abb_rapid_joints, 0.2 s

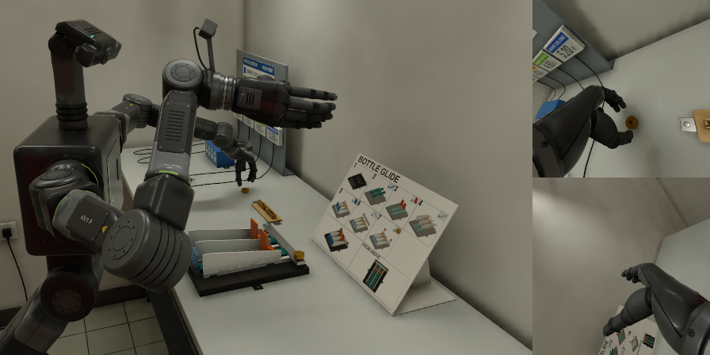R joints 96 58 -44 126 -134 91 -36, 470 -243 547, 83 54 -11, 54 -84 -8, 96, tips 15 -12 123, 21 106 124, 4 106 125, -13 107 122, -28 104 102. L joints 88 84 -105 85 58 -49 63, 442 628 48, 0 -1 -100, -71 -71 1, 46, tips 15 -16 124, 24 -78 126, 7 -77 125, -10 -40 66, -22 -39 59. Torso joints 315. Base. Camera 275 -1138 721, 13 93 -35, 99 -13 2
T_ROB_R: MoveAbsJ [96.4,58.5,-44.4,126.5,-134.0,91.1,-36.1], vmax, fine, tool0;
T_ROB_R: g_MoveTo 96.0;
T_ROB_R: Set_thumb [15.0,-12.0,123.1];
T_ROB_R: Set_index [21.1,105.7,124.2];
T_ROB_R: Set_middle [4.0,106.3,125.3];
T_ROB_R: Set_ring [-12.5,106.7,121.6];
T_ROB_R: Set_little [-28.2,104.4,102.2];
T_ROB_L: MoveAbsJ [88.4,84.2,-105.0,84.8,57.5,-49.5,62.7], vmax, fine, tool0;
T_ROB_L: g_MoveTo 46.1;
T_ROB_L: Set_thumb [14.8,-16.4,124.3];
T_ROB_L: Set_index [24.1,-77.6,125.7];
T_ROB_L: Set_middle [6.7,-77.5,125.1];
T_ROB_L: Set_ring [-9.8,-40.3,66.2];
T_ROB_L: Set_little [-21.6,-39.4,59.2];
Set_torso [315.2];
Set_base [0.0,0.0,0.0];

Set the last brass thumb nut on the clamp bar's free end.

T_ROB_L: MoveAbsJ [86.6,83.4,-105.8,84.5,55.3,-47.7,65.6], vmax, fine, tool0;
T_ROB_L: g_MoveTo 46.6;
T_ROB_L: Set_thumb [14.7,-16.4,124.7];
T_ROB_L: Set_middle [6.8,-77.5,125.1];
T_ROB_L: Set_ring [-9.8,-40.1,65.7];
T_ROB_L: Set_little [-21.4,-39.5,59.3];
Set_base [-0.1,-0.2,0.0];
